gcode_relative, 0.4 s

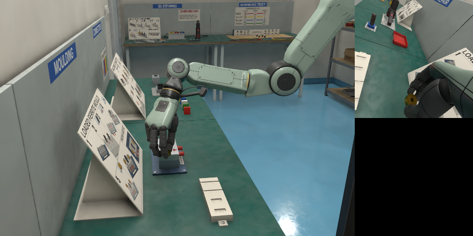R 684 19 123, 1 0 -100, 59 81 0, 21, tips 20 34 149, 31 75 150, 8 72 150, -13 52 68. Base. Camera 782 981 597, -13 -93 -35, -99 15 -1

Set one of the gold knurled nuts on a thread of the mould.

G91 G1 X-17.2 Y-80.8 Z-2.0 A-0.1 B-0.1 C-17.0 S6.3
